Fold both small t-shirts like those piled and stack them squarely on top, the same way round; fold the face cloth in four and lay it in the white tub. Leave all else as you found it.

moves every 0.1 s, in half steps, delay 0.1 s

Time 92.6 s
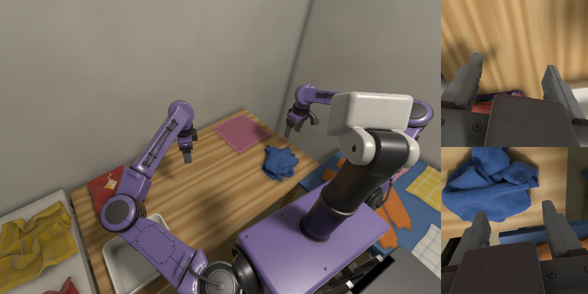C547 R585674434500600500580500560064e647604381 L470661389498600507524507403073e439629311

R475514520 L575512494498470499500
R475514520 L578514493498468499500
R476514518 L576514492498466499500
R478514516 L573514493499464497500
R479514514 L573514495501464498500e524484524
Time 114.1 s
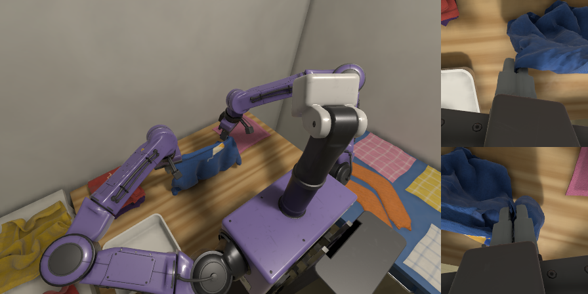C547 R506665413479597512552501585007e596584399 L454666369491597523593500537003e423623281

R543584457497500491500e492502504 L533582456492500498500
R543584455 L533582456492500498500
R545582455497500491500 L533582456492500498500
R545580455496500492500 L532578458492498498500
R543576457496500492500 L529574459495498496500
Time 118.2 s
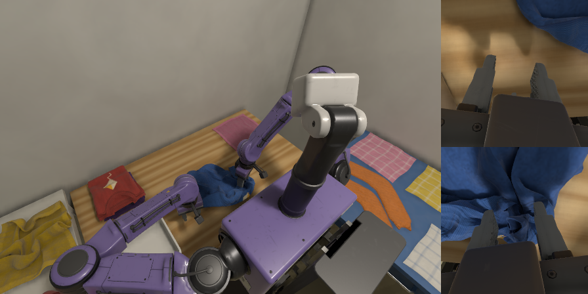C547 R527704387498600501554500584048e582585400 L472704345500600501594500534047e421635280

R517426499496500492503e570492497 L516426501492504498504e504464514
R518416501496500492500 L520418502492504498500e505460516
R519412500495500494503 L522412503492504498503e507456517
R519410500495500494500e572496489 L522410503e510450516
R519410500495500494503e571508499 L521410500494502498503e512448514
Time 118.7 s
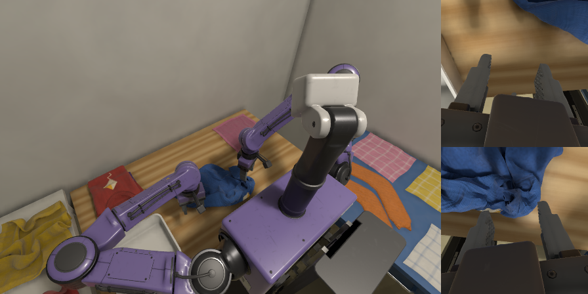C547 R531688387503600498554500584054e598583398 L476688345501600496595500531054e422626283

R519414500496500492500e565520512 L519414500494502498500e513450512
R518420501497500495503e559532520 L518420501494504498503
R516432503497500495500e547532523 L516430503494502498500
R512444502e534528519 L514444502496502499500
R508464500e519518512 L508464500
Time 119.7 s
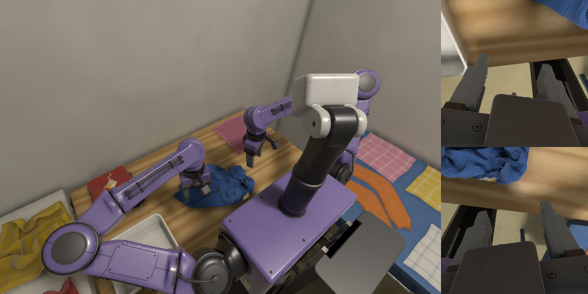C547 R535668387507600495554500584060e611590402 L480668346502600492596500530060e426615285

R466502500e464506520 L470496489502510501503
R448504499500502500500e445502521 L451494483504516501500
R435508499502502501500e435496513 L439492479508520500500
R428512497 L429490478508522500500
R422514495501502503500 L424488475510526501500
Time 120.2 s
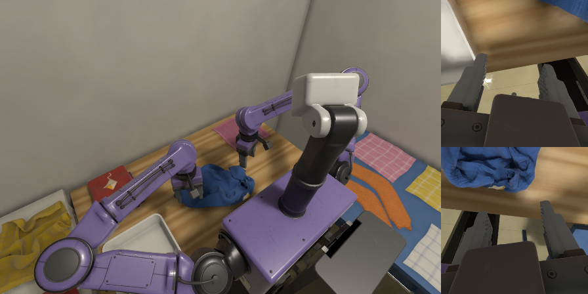C547 R525669387507600496555500584060e600589405 L471667343502600495598499519063e424620276

R416516495501504504500 L418486473510528503500
R409518495 L413486471510530503503
R406520494503504505500e407504496 L408484472510530501500
R404522493e405510496 L404484471510530501500
R402522491503504503500e406514492 L404484471513530500500
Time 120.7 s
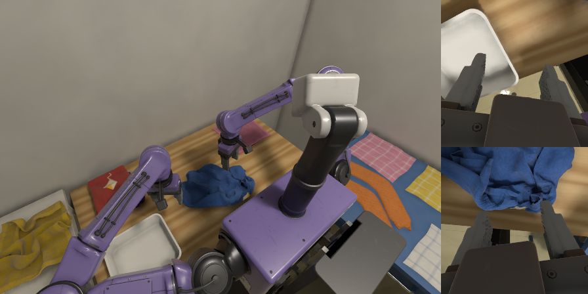C547 R509672386505600496557500582060e585588404 L455664338501600502600499501066e424626262

R404524491 L405486469513530500500
R407524490501504504500 L409486470511530499500
R409526489503504505500 L411486470511530499500
R410530487 L416486472509528499503
R407536484503502505500e415534478 L422486476509526499500
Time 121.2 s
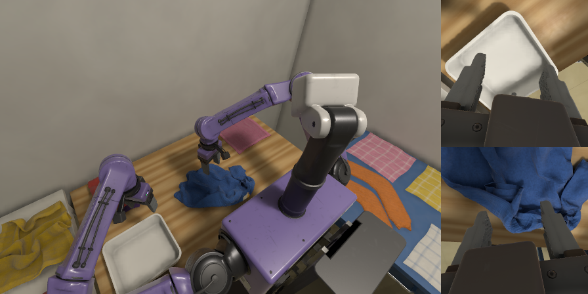C547 R490678384504600498559500581060e566592402 L436661332503599510598499479066e428634248

R401542482501502504500e411546477 L430488476509524499500
R395548480501504504500e408554472 L435490480508522500500
R396556478e406562465 L446492484506518500500
R398560477503504503500e410566460 L458494487504514499500
R406562477e418570460 L473496492
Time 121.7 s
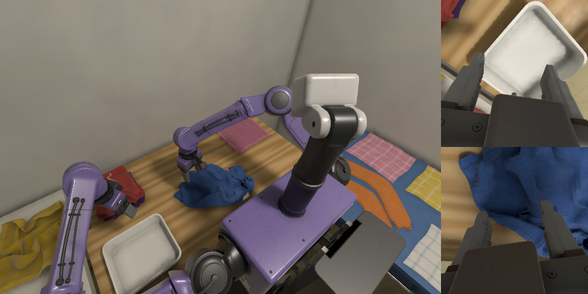C547 R469687380503600498560500580060e547601396 L422659327507599515593499463069e431637243

R416562480503502505503
R435560486
R453558490
R472556496
R486556498e482544499
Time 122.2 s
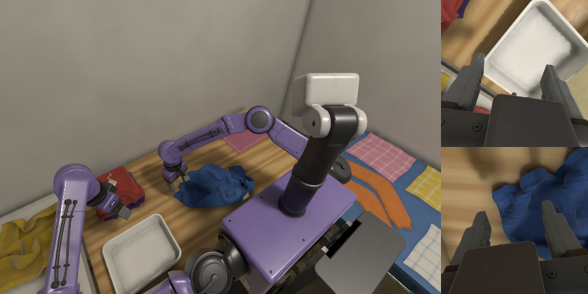C547 R454699377501600499561500579063e533615388 L419658327507599515592499461069e431637243

R494556500e489546509
R497556501e491544510
R497552501e492538506
R498548499e490530499
R499538497e494524500
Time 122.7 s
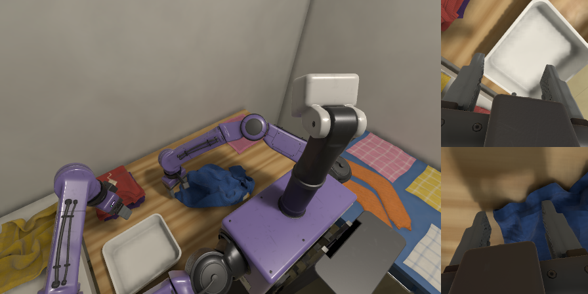C547 R453712377501600499561500579063e529625389 L420658327507599515592499461069e431637243

R500528500e495522503
Re498516506
R499506502
R500506500500502500497
R500506500500502500490
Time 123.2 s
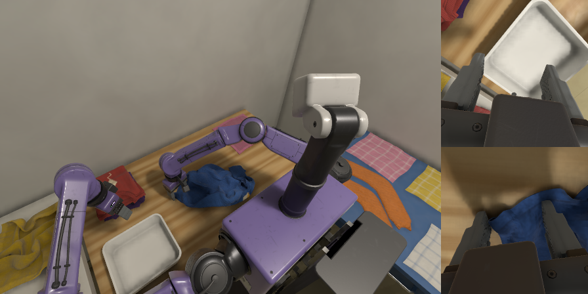C547 R453715377501600500561499579060e529628389 L420658326507599516592499461069e431637243

hold
hold
R501504498497500501490
hold
hold
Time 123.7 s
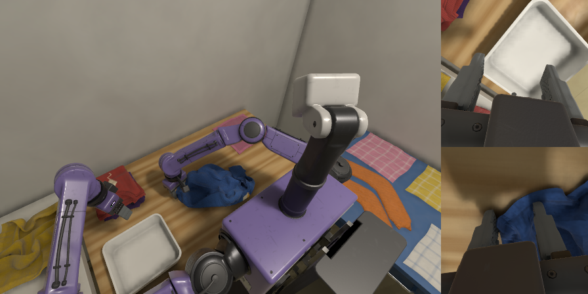C547 R453715377501600501562499579043e529628389 L420658326507599515592499461069e431637243

hold
R498506499500500500490
R498506499500500500490
R498506499500500500490
R499506497497500501490
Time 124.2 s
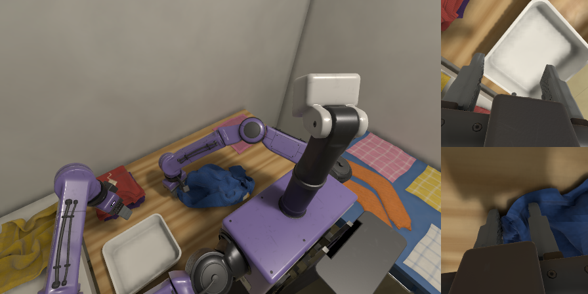C547 R453715377501600501562499579033e529628389 L420658326507599515592499461069e431637243

hold
hold
R501506498499500502490
R501506498500500500490
hold
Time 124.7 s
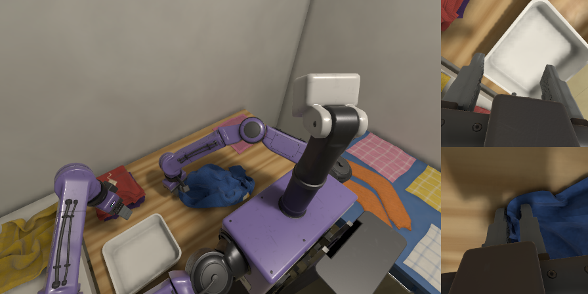C547 R453715377501600500562499579014e529628389 L420658327507599515592499461069e431637243

R500506500498500499503
R500506500497500501493
R500506500497500501492
hold
hold
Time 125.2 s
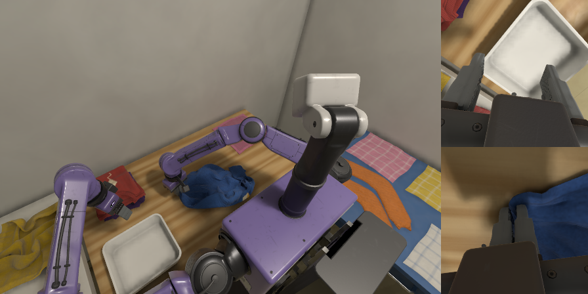C547 R453715377500600500561500579007e529628389 L420658326507599516592499461069e431637243

R500506500500500500495
hold
hold
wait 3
R504494499 L497498503503502499500
R506480500501500503500 L494496505
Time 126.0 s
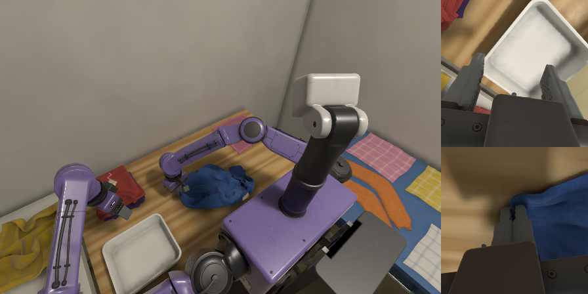C547 R453715377501600500561500579004e529628389 L420658327507598516592499461069e431637243

R511464504501498503500 L491494508505504497500
R515448505503498505500 L491494508507504498500
R519438506 L491492508509506497500
R522430509503498505500e531446520 L491492510509506497500
R524426510505498504500e536446519 L488492511509508497500
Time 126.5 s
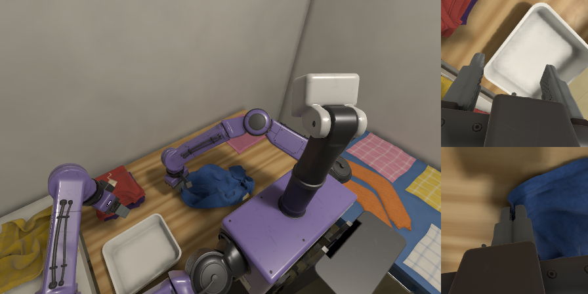C547 R456705377497600502561500579004e533618392 L418657328510597520591499458069e431637243

R524422511505498506500 L488492513509508497500
R526422512505498506500 L488490513510508495500
R526420512504498508500 L490490512510508495500
R528420511506498508500 L490490512510508495500
R529418513506498508500 L490492512510508495500
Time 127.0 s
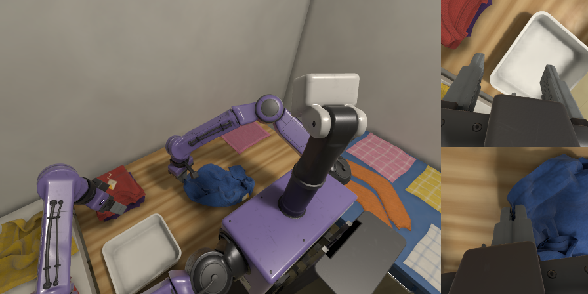C547 R461689380492600505559500580004e542606395 L415655331515595526588499452069e431637243

R533416514506496508500e555448513 L490490512513508493500
R536412518506496508500e560450514 L491490510513510493500
R540408521506496508500e567452514 L493492510513510493500
R542404521508498509500e570450509 L493492508513510493500
R545402524508498509500 L495492509513510493500
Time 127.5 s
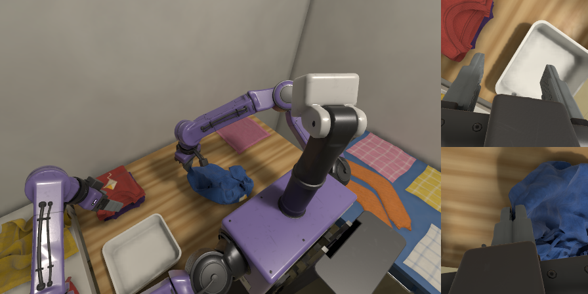C547 R468670383486598510558500582004e555595397 L413653333521592533584499446069e430637244

R545400522508498509500 L495492509513510491500
R545400524508496509500 L495492509513510491500
R543400524507496511500e574468504 L497492510511510491500
R540400525507496511500e572474505 L497492510511510491500
R539400524507498511500e568478502 L497494510511510491500
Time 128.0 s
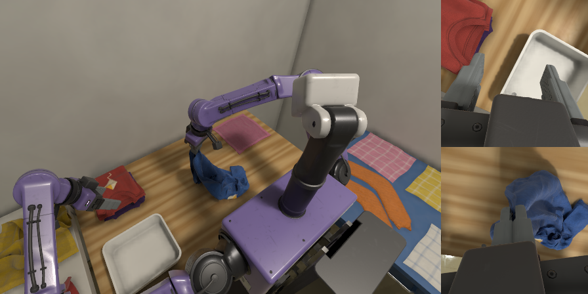C547 R477650388478596515556500583004e571587398 L412652335529587539580499440069e430637244

R537402524507498511500e561478498 L499494510513510491500
R531404520507498511500e556482494 L499492510513510491500
R528404519507496511500 L499492510511510491500
R523404520509496511500 L498492512511510491500
R523402520509496513500 L498492512511510491500
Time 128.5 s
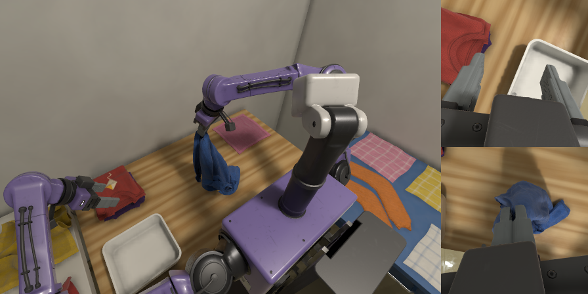C547 R484629393470593519554500584004e583583397 L412650337538582543576499435069e430637245

R521400519510496516500e542490492 L500492513511510491500
R521398519509496518500e542492494 L501492511511510491500
R521396521511496518500e537494495 L501492511510510488500
R519396520511496518500e536492492 L501492511509510490500
R518394522512498521500e532494491 L501492511509510490500
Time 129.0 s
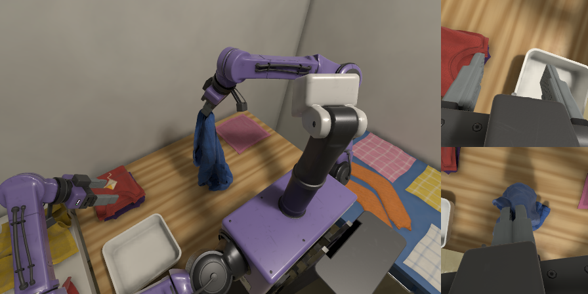C547 R488608397459587525552500586004e591581395 L412649339547575546571499429069e429636247

R517394520512498521500e530494490 L501492511509510490500
R517394520512496521500e526496491 L501494509509508490500
R517398520512496521500e521496492 L501494509509508490500
R515402519512496521500e518498495 L503496509509508492500
R513406519511496520500e511504505 L501496509507508492500
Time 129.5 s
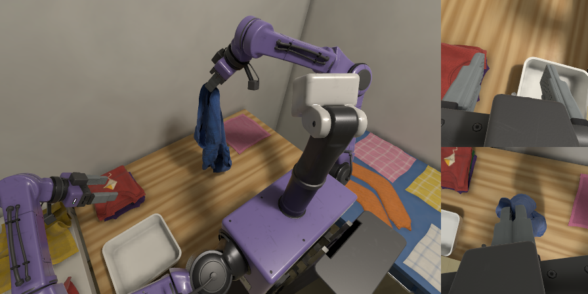C547 R492587401446578531550500587004e597580393 L412647341555569547566499425069e428635249

R511410518511496520500e505506510 L503494509506508494500
R510416516509496519500e502506507 L501494509506506494500
R510424516509498518500e504502501 L502494507506506494500
R509430513510498516500 L503496505504504493500
R507438511510498516500 L503496505504504495500
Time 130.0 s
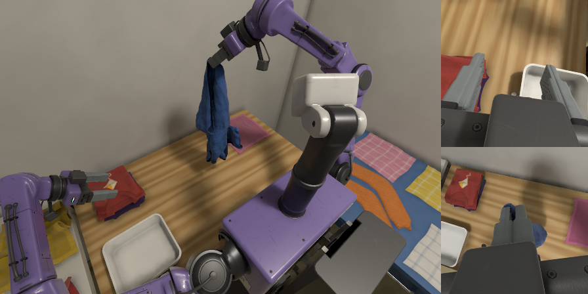C547 R494570404436568535548500588004e597581394 L413646343561564548562499422069e427635251

R504448508509498513500 L503498505503504497500
R502460507505498510500 L503498505503504497500
R503474505
R501486503
R500496500501500503500
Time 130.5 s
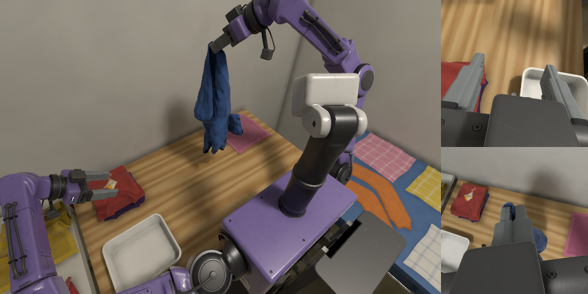C547 R494562406431563537547500588004e598580393 L413646344563562547560499420069e426635252

hold
R500500500
hold
hold
hold
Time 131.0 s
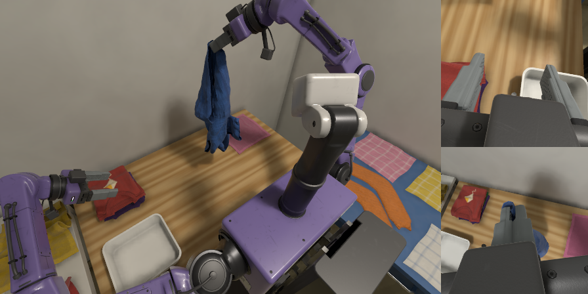C547 R494562406431562537547500588004e598580393 L413646344563562547560499420069e426635252

hold
hold
hold
hold
hold
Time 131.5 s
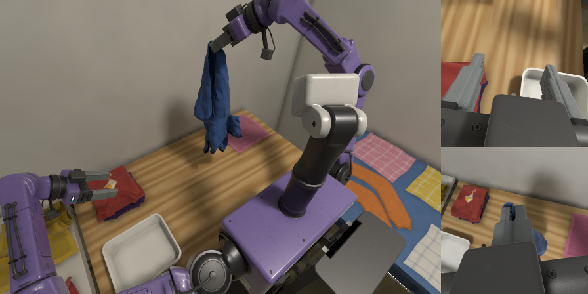C547 R494562406431562537547500588004e598580393 L413646344563562547560499420069e426635252

hold
hold
hold
hold
hold
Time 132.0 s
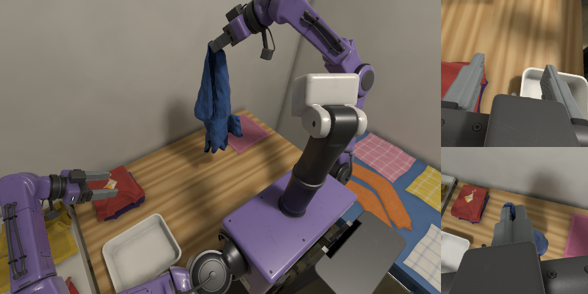C547 R494562406431562537547500588004e598580393 L413646344563562547560499420069e426635252

hold
hold
hold
hold
hold
hold
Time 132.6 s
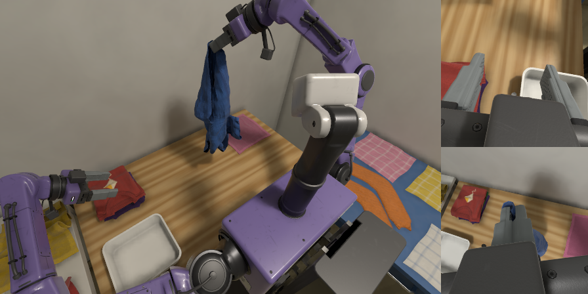C547 R494562406431562537547500588004e598580393 L413646344563562547560499420069e426635252

hold
hold
hold
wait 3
R479510506 L499500497499498502500
R459522512 L497500497497496503500
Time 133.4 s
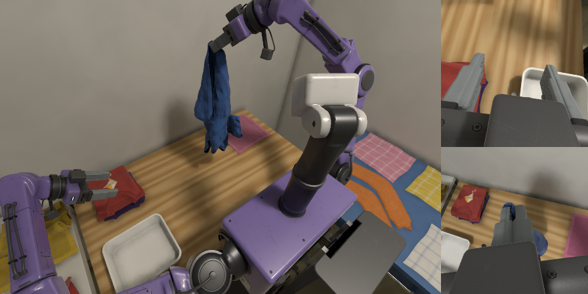C547 R494562406431562537547500588004e598580393 L413646344563562547560499420069e426635252

R436536516 L495500494496494505500
R426542517498498499500e450508512 L494502494494492505500
R419548517e443510514 L495500494496492505500
R418554516498498499500e441512513 L495500494494490506500
R416560514499500497500e441510509 L496500492494490506500
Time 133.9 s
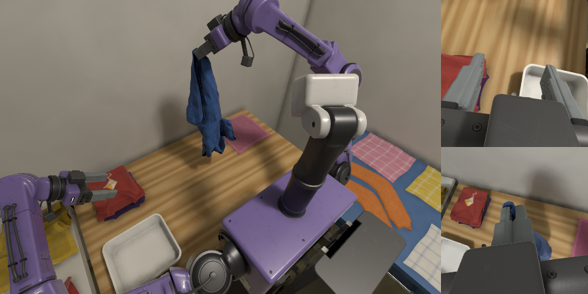C547 R481570409431563536547500589004e590581395 L412646343559565548564499423069e427635251

R417564512e441512507 L496502492493490508500
R418568508499500497500e441514507 L497502491493488508500
R422570507499500497500 L497502491493488508500
R429572505 L499502491491488508500
R439570502499498497500 L499502491491488508500
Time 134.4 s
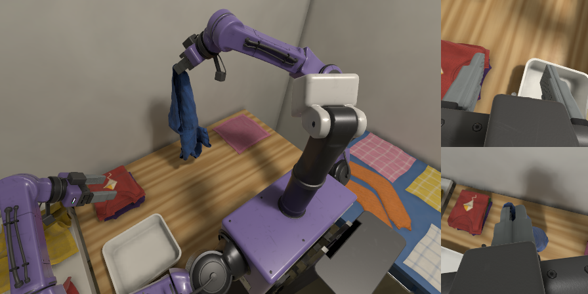C547 R462585412433565536547500588004e576584396 L411647341550571550571499429069e428636248

R451568497497498497500 L499502491491486510500
R461568492497500495500 L500502492491486510497
R475568486497500495500e481512509 L500502492489486509500
R486568479497500495500 L500502492489486509500
R498568472496498492500 L500502492489484509500
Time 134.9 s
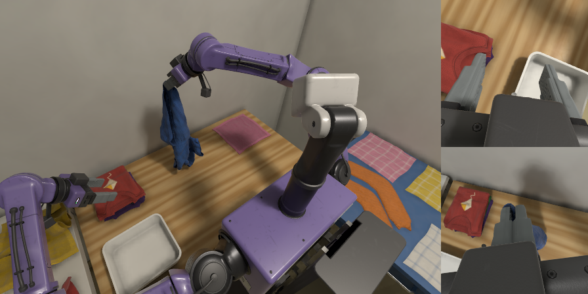C547 R454599410435568534547500588004e570586397 L411647339540578549578499437066e429636246

R509570465495500490500 L502502492489484509500
R515572457493500487500 L504502493487484509500
R521572452492500485500e504500501 L505504491487484509500
R522572450490500484500e501502503 L505504491487484509500
R524572449491500482500e499502502 L507506492487484509500
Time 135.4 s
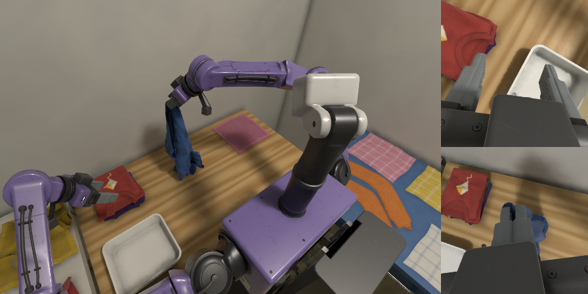C547 R457614401441574531547500588004e571586398 L411648337529584546584500446066e430637244

R528572444491500482500 L509506492487484509500
R532572437491498481500 L511506491487484509500
R537572428489498480500 L514508490486484506500
R541572421489498480500e497492489 L516508488486484506500
R545572415489500480500e498492487 L516510488486484506500
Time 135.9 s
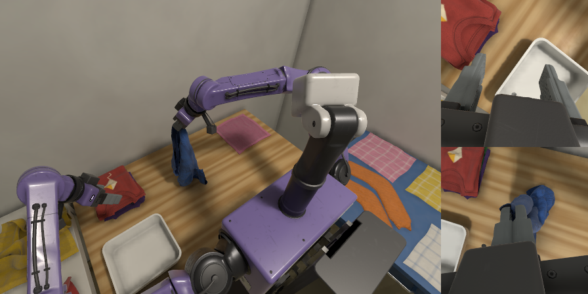C547 R463629388451583526546500589004e571585396 L414649335520589540590499457066e431637243

R548572412489500480500e496492486 L519510487485484508497
R550572413489500480500e494492486 L521510488486484506500
R548572419491500482500e492492485 L521510486486484506500
R545572428491500482500e489496488 L521512486486484506500
R542572440490500484500e488500492 L523514486484484505500
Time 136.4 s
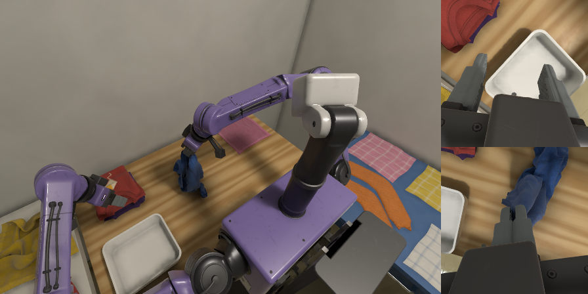C547 R472643372461590521547500588004e570584394 L417651333512593533594500466063e431637242

R541572456490500484500e487504500 L525514487484484504500
R542572471492500485500e494508506 L525514487484484504500
R552572489492502485500e502510515 L526514489487484502500
R562572502492504485500e512512523 L526516489487486502500
R571572515492506485500e522512530 L530516492487486502500
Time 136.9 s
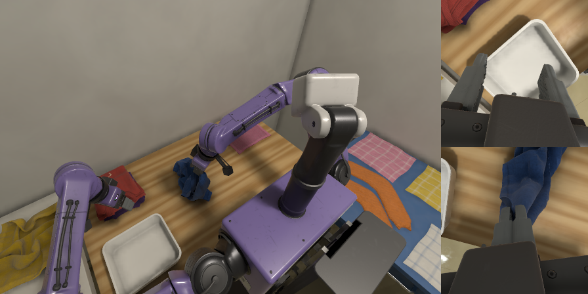C547 R482659365472595515548500588004e569585394 L423655330505597524598500479063e431637242

R575572523492508485500e528514532 L533518494485486502500
R576572525492510485500 L542522498485486502500
R575570527490510484500 L547524502487486502500
R575570527490510484500 L556528507487488502500
R575570529490512486500e529520534 L562530511489488501500
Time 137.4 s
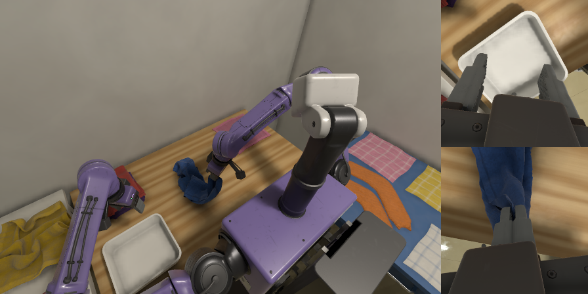C547 R498674370483598510553500585004e575588401 L431659330502599514599500489063e430636244

R578574532491512487500e531524537 L567532514489488501500
R581576535491514487500e534526538 L570532517489488501497
R582576538493512487500e539528537 L574532519489490501497
R584574540493512489500 L573530520490490499500
R582572540493512489500 L571530520492492500500e481486547
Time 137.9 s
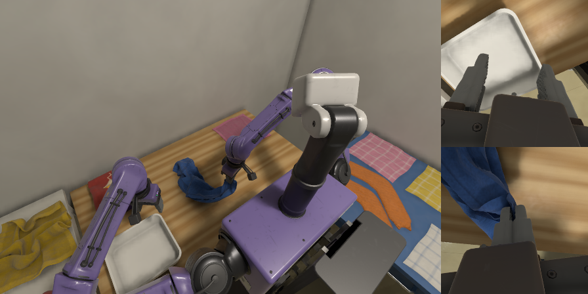C547 R514690377492600505561501580004e583593408 L446666333500600507600500497060e427633250

R580570539493512489500 L567528519492492500500
R572564537495510490500 L564528518492492500500
R565558535494510492500e542532526 L557524518494492498500
R556546530495508494500e540530521 L550522515494494498500
R545536524497508495500e535526517 L540516512496496499500
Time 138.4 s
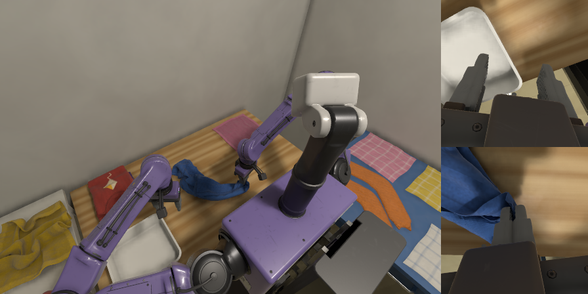C547 R529703385498600500566501575004e592600414 L458671337500600501600500503060e424630260

R529522515499504497500e520514508 L525510508
hold
hold
R500500500
L500500500
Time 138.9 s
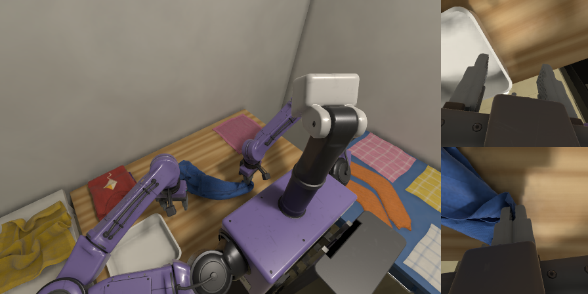C547 R532705386500600500568500574004e594601415 L461673338500600500600500503060e424629264

hold
hold
hold
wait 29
L508506509500496500497
L513514519500490500496
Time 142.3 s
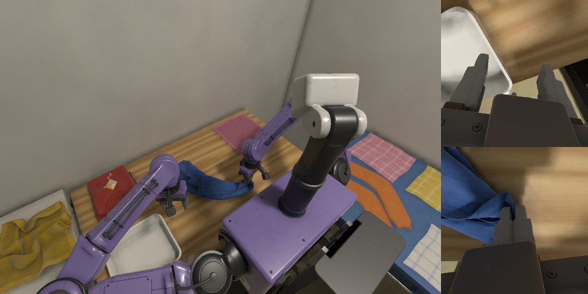C547 R532705386500600500568500574004e594601415 L462673338500600500600500504057e423629264

L520522531500486500500
L524526539500482500500
L528530544500480500500
L533534548500478500496
L536536553500478500500
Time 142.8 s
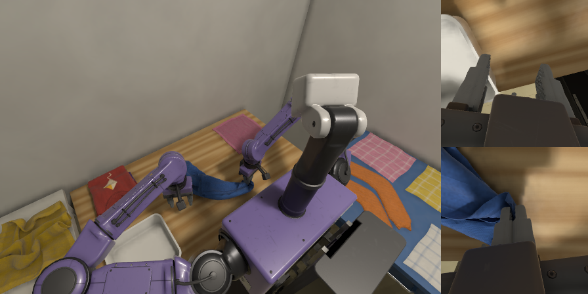C547 R532705387500600500568500574004e594601415 L467678345500600500599500516052e422627275

L535538555500476500500e499502579
L537538555502476501500e502500576
L535540555503476499496e506506575
L536538553503476499500e508502569
L535536550501478498500e510504568
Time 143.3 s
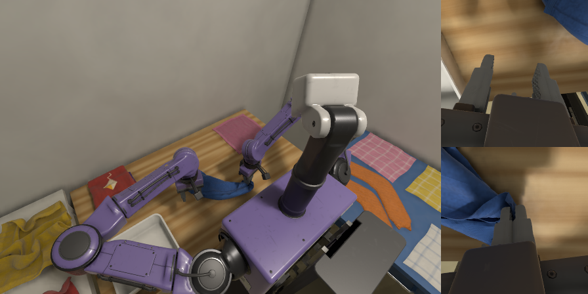C547 R532706387500600500568500574004e594601415 L474686357500600500595500533048e423626291

L531532547502480501500e512502562
L527528542502482501496e514504557
L523524534502484501500e511506545
L517518526500488500500
L512512516
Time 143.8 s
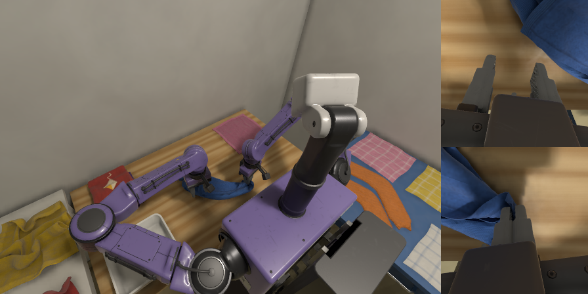C547 R532705387499600500568500574004e594601415 L480692365500600500590500545044e425627302

L506506508
hold
hold
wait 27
L498512508500506500497
L495524515502514501500
